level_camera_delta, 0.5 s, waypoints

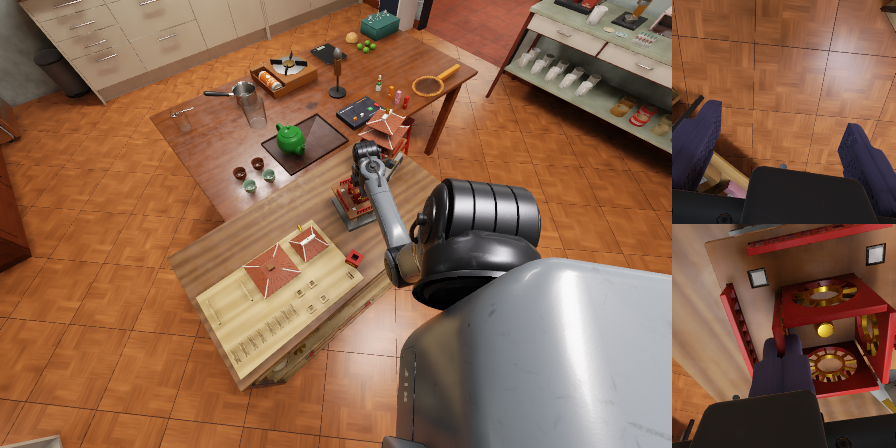R 104 801 595, 7 100 3, -42 0 91, 4. L -244 744 -509, 0 100 0, 18 0 98, 94. Base. Head -80 60. Camera 1772, 0 87 50, 100 0 0

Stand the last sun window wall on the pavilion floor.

R505505503496500508497 L500500499500500500500 B500500500 E501500
